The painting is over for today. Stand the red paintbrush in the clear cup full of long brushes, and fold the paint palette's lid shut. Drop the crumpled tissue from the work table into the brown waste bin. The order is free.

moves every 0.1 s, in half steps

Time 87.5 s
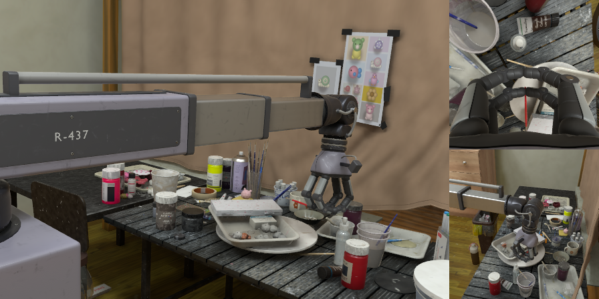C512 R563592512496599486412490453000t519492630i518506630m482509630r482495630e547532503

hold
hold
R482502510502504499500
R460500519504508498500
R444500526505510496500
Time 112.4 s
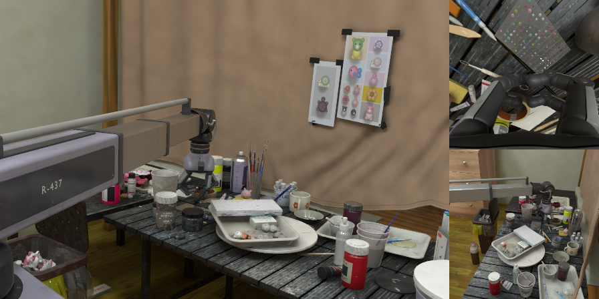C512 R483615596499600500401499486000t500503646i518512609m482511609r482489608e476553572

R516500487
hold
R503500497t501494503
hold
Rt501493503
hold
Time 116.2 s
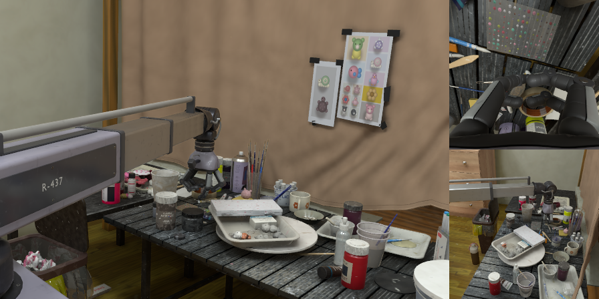C512 R486614597500600500408500539000t500506643i518512609m482511609r482489608e479552573

hold
Rt500493504
Rt500492504
Rt500491505
R502502499499498498500t500490505
R501502497t500489506
R500502496t500488506
R500502496500496500500t500487506
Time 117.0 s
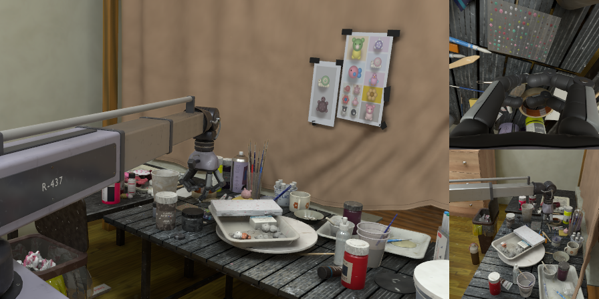C512 R486614597500600500407500538000t500502646i518512609m482511609r482489608e479552573

R501502497500490500500
R500500496500484500500t500500499
R500500496500476500500t500502499
R500500496500470500500t500504499
R502500495500468500500t500505498
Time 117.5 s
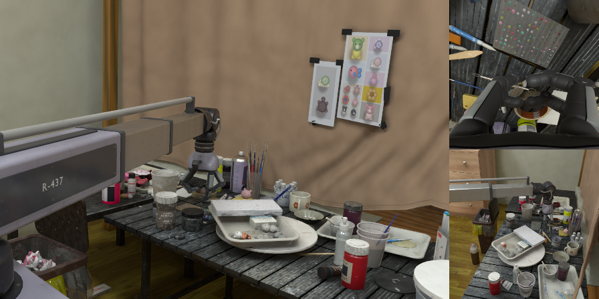C512 R486614596500600500402500520000t500496648i518512609m482511609r482489608e479552572

R502500495500468500500
R500500496500468500500
R500500496499466498500
R503500497499466498500
R503500497500466500500
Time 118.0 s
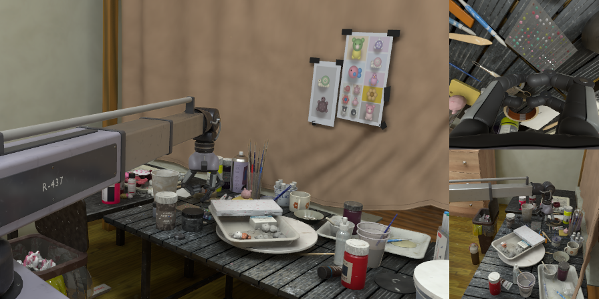C512 R487614594501600500401501489000t500500647i518512609m482511609r482489608e479552570

R502500495500464500500
R502500495500466500500
R503500497500466500500
R503500497500466500500
R502500495500466500500
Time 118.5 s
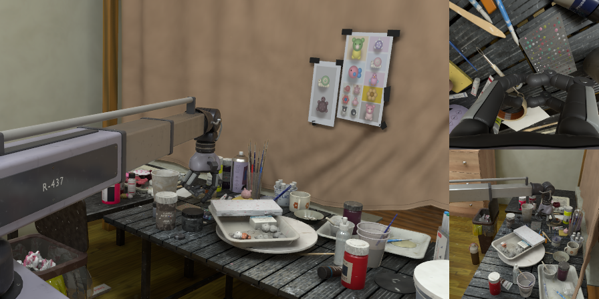C512 R487614593501600500410501457000t500500647i518512609m482511609r482489608e479552569

R504500494500466500500
R503500497500468500500
R504500498500470500500
R503500497500470500500
R503500497500472500500
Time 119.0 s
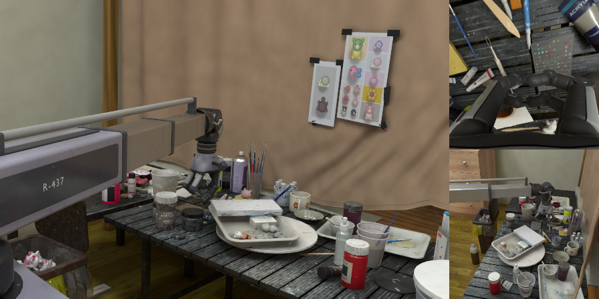C512 R488614592500600501427501431000t500500647i518512609m482511609r482489608e480552568

R504500498500474500500
R504500498500476500500
R501500497500478500500
R501500497500480500500
R502500499500482500500
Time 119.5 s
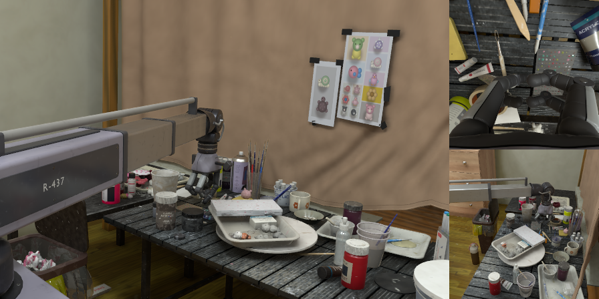C512 R489614592500600501445501417000t500500647i518512609m482511609r482489608e481552567

R502500499500488500500
hold
hold
hold
R500494500e501494502
R500478500e501478502
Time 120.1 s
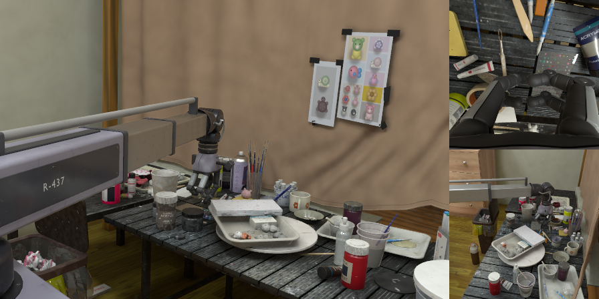C512 R489614592500600501449501414000t500500647i518512609m482511609r482489608e481552567

R500462500e501464502
R500454500e501458502
R500454500e501456502
R500462500e501464502
R500480500e501480502
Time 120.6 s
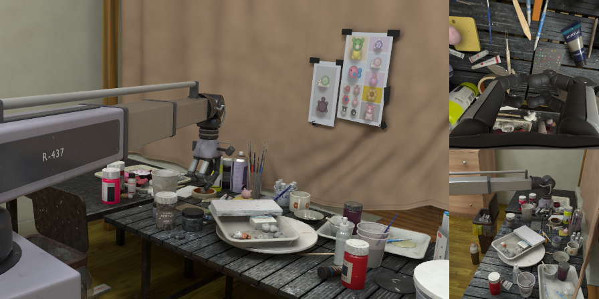C512 R489602591500600501449501414000t500500647i518512609m482511609r482489608e481541567

hold
hold
hold
hold
R500500504500508500500
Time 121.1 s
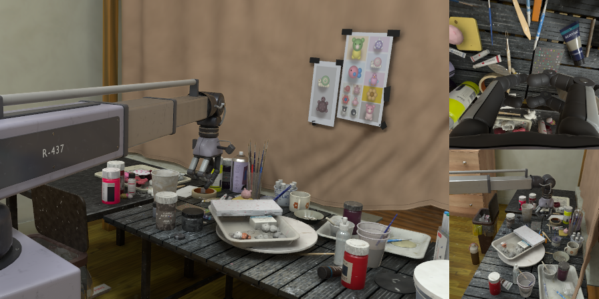C512 R489602592500600501449501414000t500500647i518512609m482511609r482489608e481540567

R499500507500518500500
R498500512500528500500
R499500513498534501500
R500500515498536501500
R498500516500536500500
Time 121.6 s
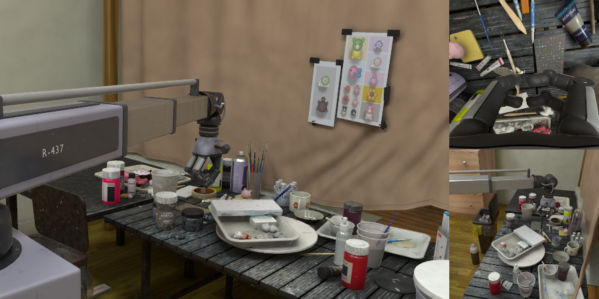C512 R489602595500600500426500433000t500500647i518512609m482511609r482489608e481540571

R498500516500538500500
R500500515500538500500
R500500515500538500500
R498500516500536500500
R498500516500536500500
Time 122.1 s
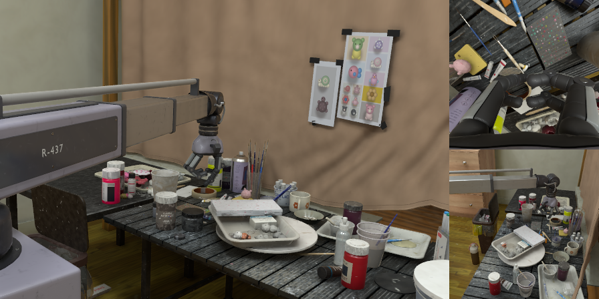C512 R488602599500600500407500463000t500500647i518512609m482511609r482489608e481540575

R498500516500536500500
R499500513500536500500
R499500513500534500500
R498500512500526500500
R499500507500518500500
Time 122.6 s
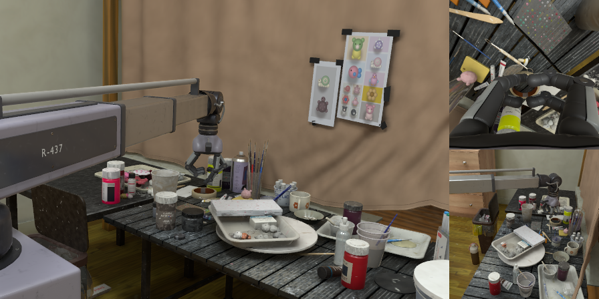C512 R488602603500600500400500490000t500500647i518512609m482511609r482489608e481540579

hold
hold
R501500502500506500500
R502500504500512500500
R502500504500512500500
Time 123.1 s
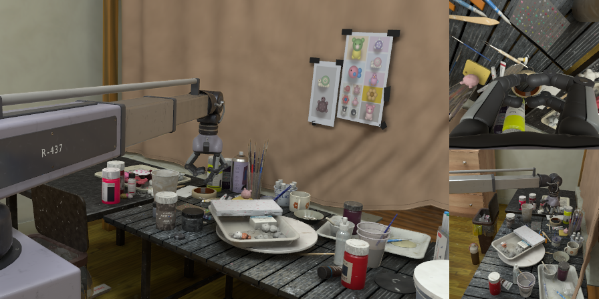C512 R488602604500600500400500500000t500500647i518512609m482511609r482489608e481540580

R502500504500508500500
R501500502500504500500
hold
hold
R500504500
R500518500e500518500
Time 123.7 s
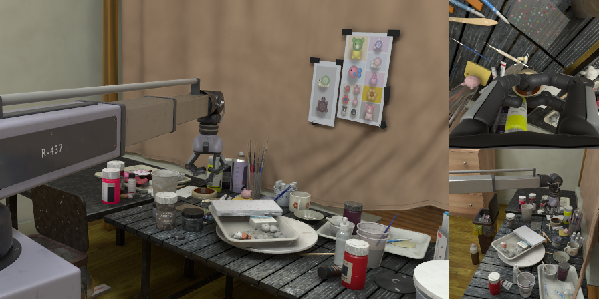C512 R489602604500600500400500503000t500500647i518512609m482511609r482489608e481541580

R500536500e500534500
R500546500e500544500
R500546500e500544500
R500538500e500538500
R500524500e500524500
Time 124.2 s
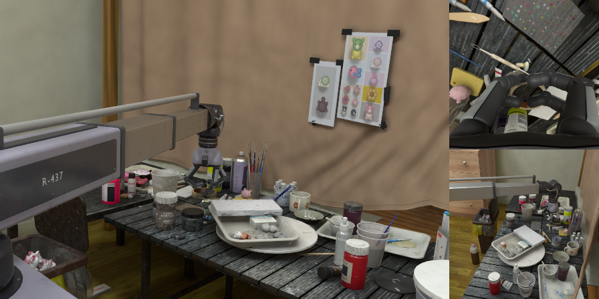C512 R489612604500600500400500503000t500500647i518512609m482511609r482489608e481551580

hold
hold
hold
hold
R496500495
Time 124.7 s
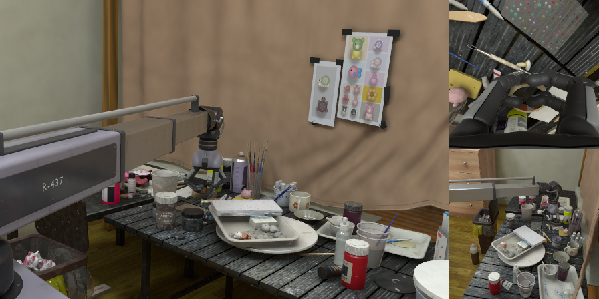C512 R488614604500600500400500503000t500500647i518512609m482511609r482489608e481552580

R492500491
R492500486
R496500484
R496500484
R496500486
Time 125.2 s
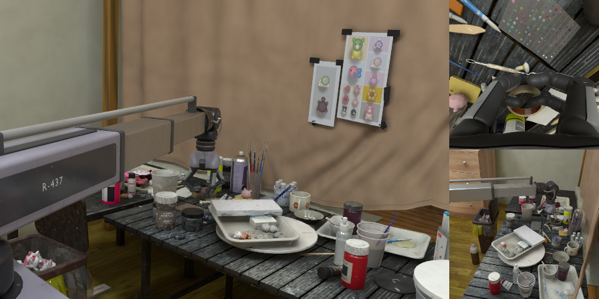C512 R487614600500600500400500503000t500500647i518512609m482511609r482489608e480552576

hold
R499500498
hold
hold
R499500494
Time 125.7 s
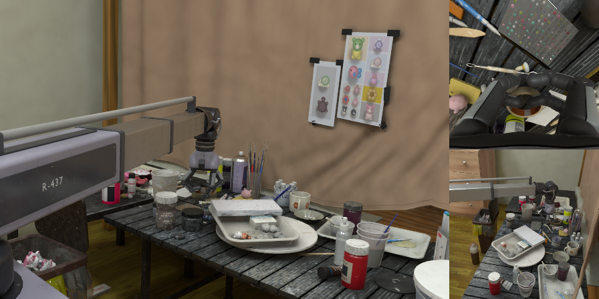C512 R487614599500600500400500503000t500500647i518512609m482511609r482489608e479552575

R499500487
R498500486
R499500487
hold
hold
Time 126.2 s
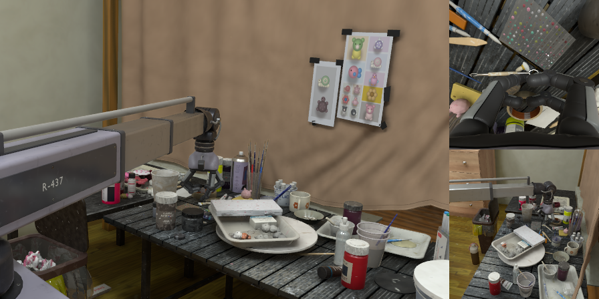C512 R486614596500600500400500503000t500500647i518512609m482511609r482489608e479552572

R500500500
hold
hold
R500496500
R500484500e501484497
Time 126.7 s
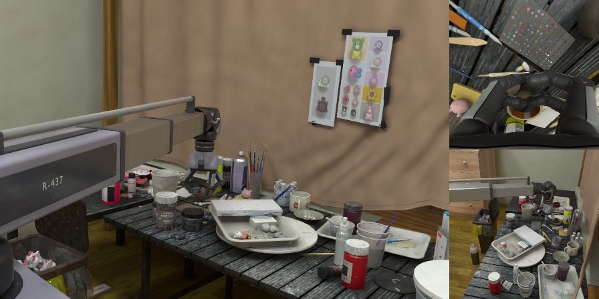C512 R486614596500600500400500503000t500500647i518512609m482511609r482489608e479552572

R500472500e501472497
R500472500e501472497
R500486500
hold
hold
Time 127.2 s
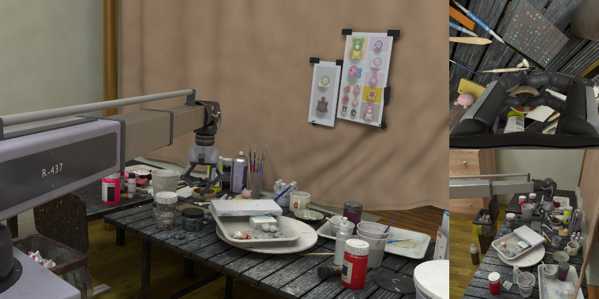C512 R486609596500600500400500503000t500500647i518512609m482511609r482489608e479547572

hold
R514500487503502501500
R526500474
R529498470500500500500
R527500476
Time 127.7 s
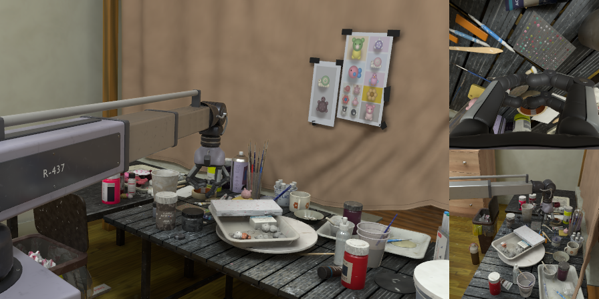C512 R491609591500600501400500503000t500500647i518512609m482511609r482489608e483547568

R516500487
hold
hold
R500500500
R500508500e499508498
R500522500e499522498
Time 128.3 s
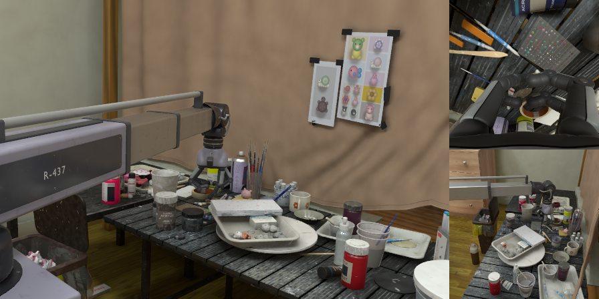C512 R493610590500600500400500503000t500500647i518512609m482511609r482489608e485548566

R500532500e499530498
R500526500e499526498
R500512500
hold
hold
R501498506
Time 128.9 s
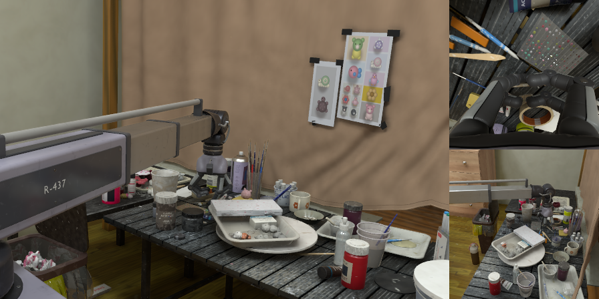C512 R493614590500600500400500503000t500500647i518512609m482511609r482489608e485553566

R500500511
R499500513
R500500515
R500500515
R501500513
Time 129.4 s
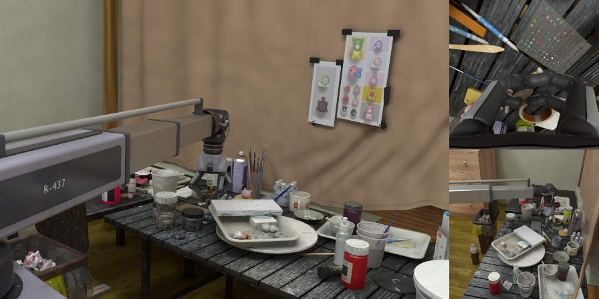C512 R493614594500600500400500503000t500500647i518512609m482511609r482489608e485553570

R501500508
hold
hold
R496500486
R493500475
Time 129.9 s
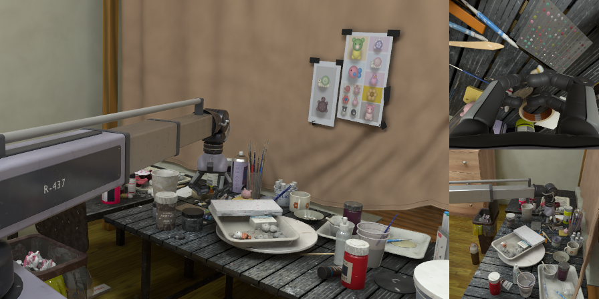C512 R493614594500600500400500503000t500500647i518512609m482511609r482489608e485553570

R489500479
R488500492
R489500505
R491500510
R492500512
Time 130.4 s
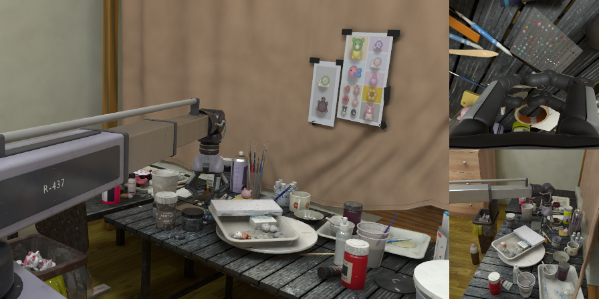C512 R490614592500600500400500503000t500500647i518512609m482511609r482489608e482553568

R495500513
R495500513
R494500511
R491500510
R491500510
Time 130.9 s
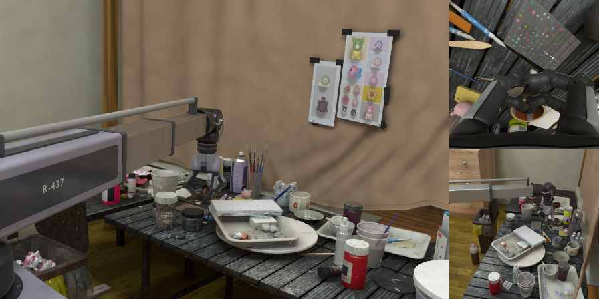C512 R488614595500600500400500503000t500500647i518512609m482511609r482489608e480553571

hold
hold
hold
R500496500
R500482500e498482501
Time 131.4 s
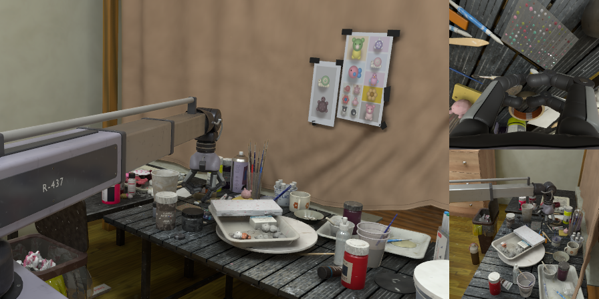C512 R487614596500600500400500503000t500500647i518512609m482511609r482489608e480553572

R500466500e498466501
R500454500e498458501
R500454500e498456501
R500460500e498460501
R500476500e498476501
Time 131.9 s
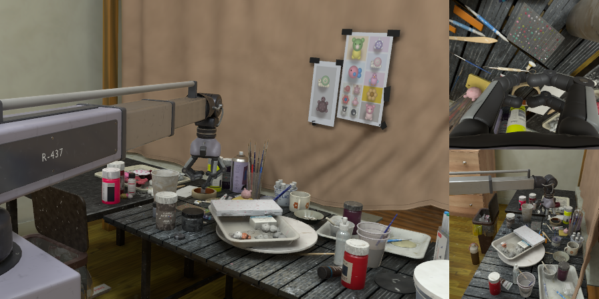C512 R487603596500600500400500503000t500500647i518512609m482511609r482489608e480542572

hold
hold
hold
hold
R480500504500502500500
R459500506
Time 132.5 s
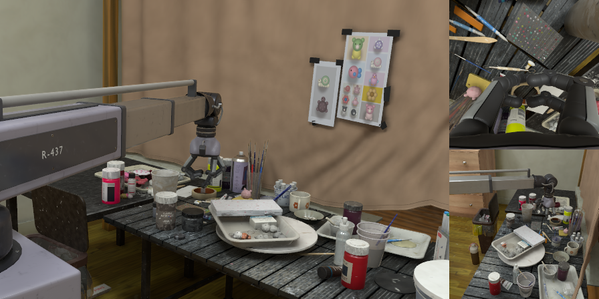C512 R486603596500600500400500504000t500500647i518512609m482511609r482489608e478541572

R454500509499504498500
R462500508
R478500505498502501500
hold
R500500500
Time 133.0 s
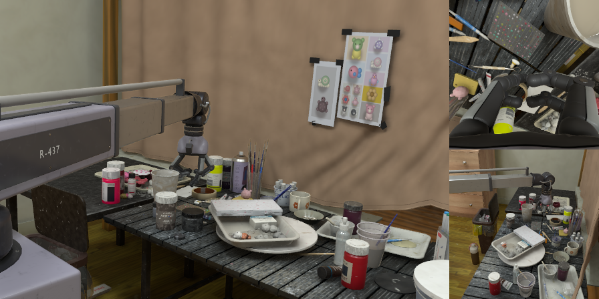C512 R478603598500600499400500506000t500500647i518512609m482511609r482489608e471541574

hold
hold
R500510500e501510497
R500526500e499526498
R500542500e499538498
R500548500e499544498
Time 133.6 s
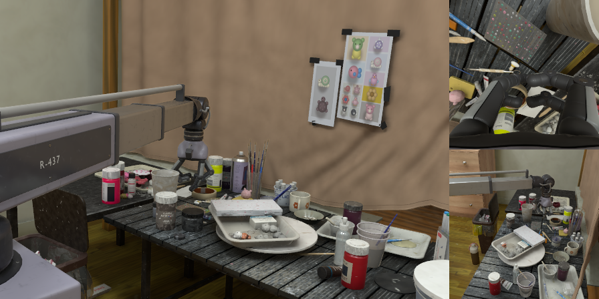C512 R478607598500600499400500506000t500500647i518512609m482511609r482489608e471546574

R500544500e499544498
R500534500e499534498
R500516500
hold
hold
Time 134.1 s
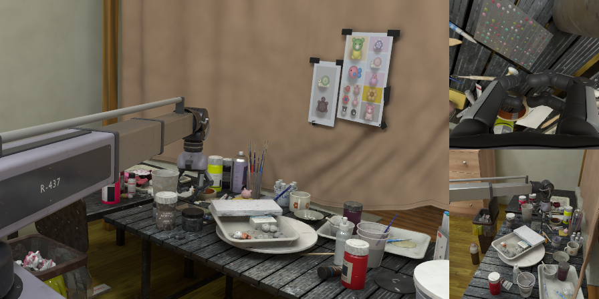C512 R478615598500600499400500506000t500500646i518512609m482511609r482489608e471553574

R504500498502498499500
R507500495503498501500
R509500492
R509500492
R509500492
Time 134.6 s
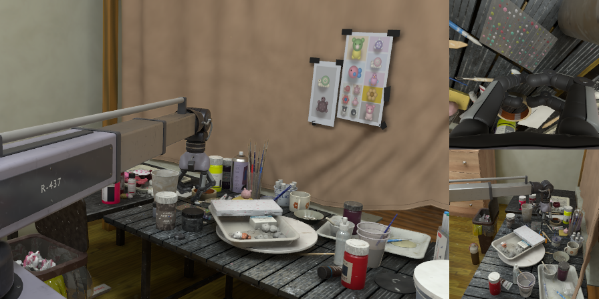C512 R480614596500600501400500505000t500500646i518512609m482511609r482489608e473553572

R509500492
R510500493
R508500494
R505500496
hold
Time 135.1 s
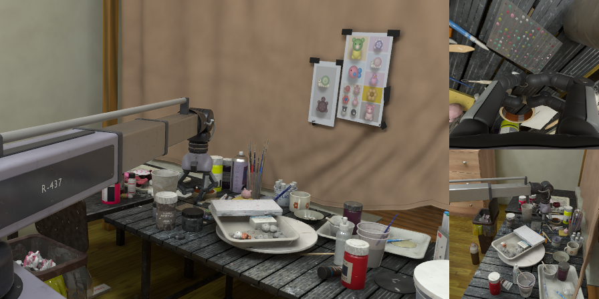C512 R482614595500600501400500505000t500500646i518512609m482511609r482489608e475553570

hold
hold
R504500498
R507500495
R508500494
R508500494
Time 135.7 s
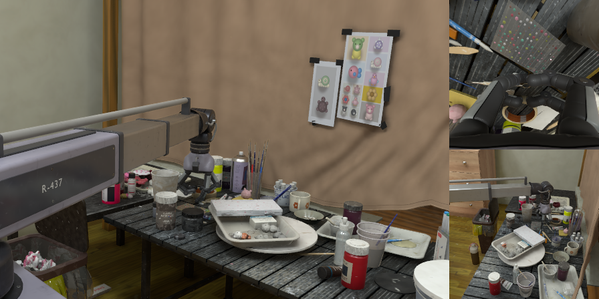C512 R483614594500600500400500505000t500500646i518512609m482511609r482489608e476553570

hold
hold
hold
R500496500
R500486500e498486501
R500474500e498474501
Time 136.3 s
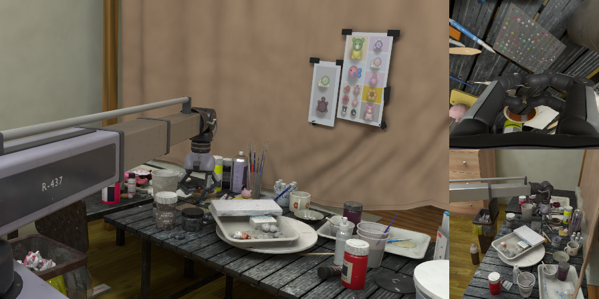C512 R483613593500600500400500505000t500500646i518512609m482511609r482489608e476552569

R500462500e497464499
R500450500e497458499
R500442500e497456499
R500442500e499456498
R500444500e499458498
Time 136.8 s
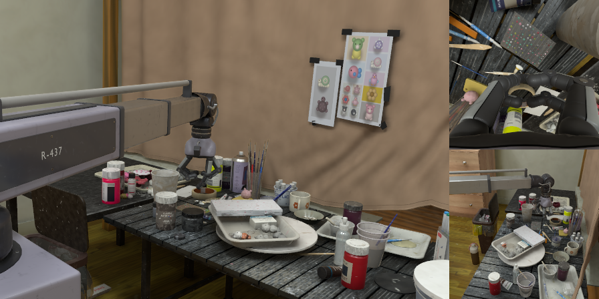C512 R483602593500600500400500505000t500500646i518512609m482511609r482489608e476540569

R500442500e497458499
R500442500e497456499
R500444500e497456499
R500444500e500456500
R500444500e499456498
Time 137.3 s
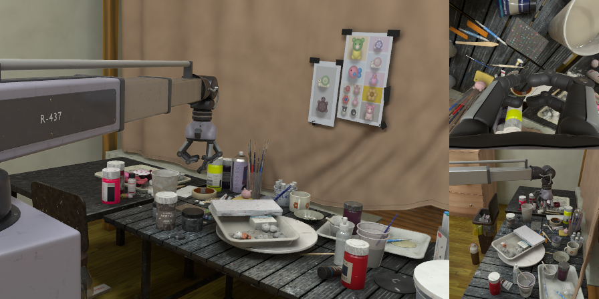C512 R483589593500600500400500505000t500500646i518512609m482511609r482489608e476528569

R500448500e500458500
R500456500e498456501
R500472500e498472501
hold
hold
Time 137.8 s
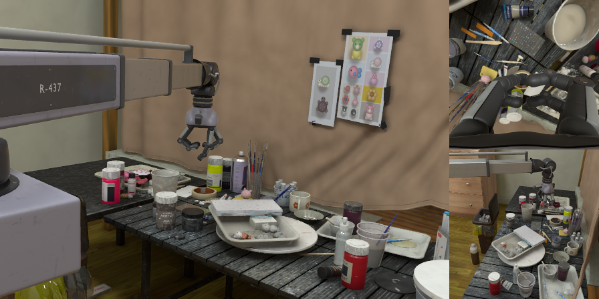C512 R483580593500600500400500505000t500500646i518512609m482511609r482489608e476519569

hold
hold
R494500511500498500500
R490500522499498498500
R492500517
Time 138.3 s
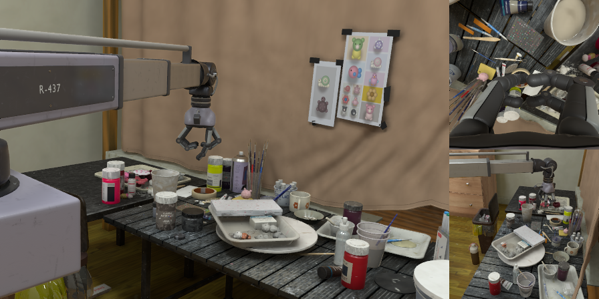C512 R482581596500600500400500504000t500500646i518512609m482511609r482489608e475519572

hold
hold
R500502500
R500508500
R500520500e502520499
R500532500e502532499
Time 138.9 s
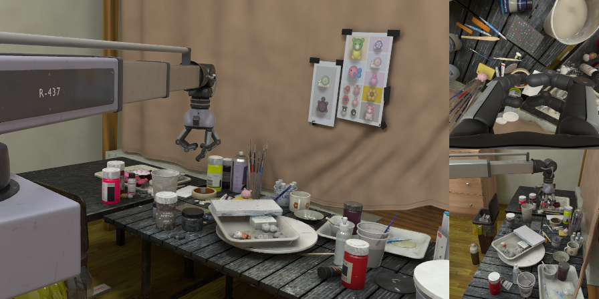C512 R482583596501600500400501504000t500500646i518512609m482511609r482489608e475521572

R500546500e502540499
R500556500e502544499
R500556500e502544499
R500556500e502544499
R500556500e502544499
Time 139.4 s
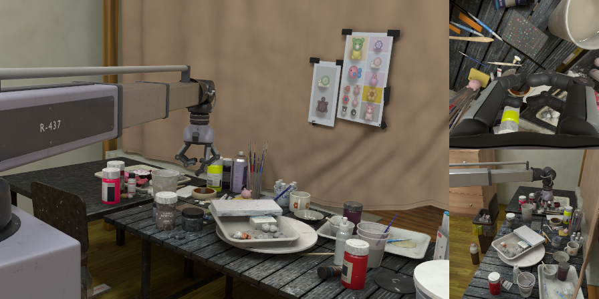C512 R482595596500600500400500504000t500500646i518512609m482511609r482489608e475533572

R500558500e502544499
R500558500e502544499
R500556500e500544500
R500556500e500544500
R500556500e500544500
